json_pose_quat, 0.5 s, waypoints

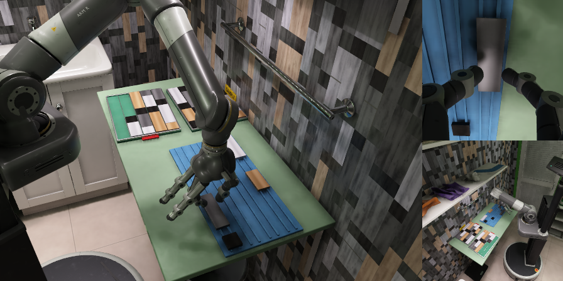R 364 -352 64, 0 1 -100, -93 38 0, 24, tips 0 -25 176, 30 125 157, 0 23 178, -30 125 157. Base. Camera -162 -827 818, 58 53 -62, 70 -72 3
{"arm": {"position": [0.364, -0.352, 0.064], "rotation": [0.001, -0.557, 0.830, 0.003], "gripper": 0.024, "thumb": [0.000, -0.025, 0.176], "index": [0.030, 0.125, 0.157], "middle": [0.000, 0.023, 0.178], "ring": [-0.030, 0.125, 0.157]}, "base": [0.000, 0.000, 0.000]}

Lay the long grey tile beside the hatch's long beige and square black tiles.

{"arm": {"position": [0.361, -0.359, 0.064], "rotation": [0.000, -0.557, 0.831, 0.001]}}
